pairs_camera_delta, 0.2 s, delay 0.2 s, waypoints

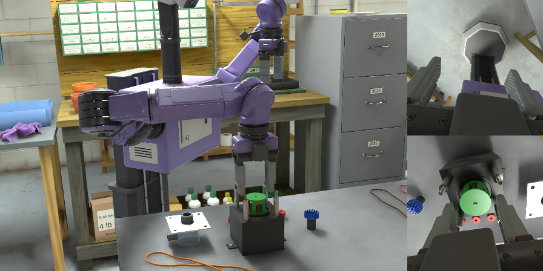R 119 120 1104, 5 96 26, -97 10 -20, 58. L 215 -183 1517, 4 96 26, -51 24 -82, 94. Base. Camera 550, -4 -96 -26

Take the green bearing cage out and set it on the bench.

R: position x=+1 y=+25 z=+7 rotation rx=+0.2 ry=-0.5 rz=-0.1 | L: position x=+0 y=+0 z=+1 | base forward=+0 left=+0 turn_left=+0.0
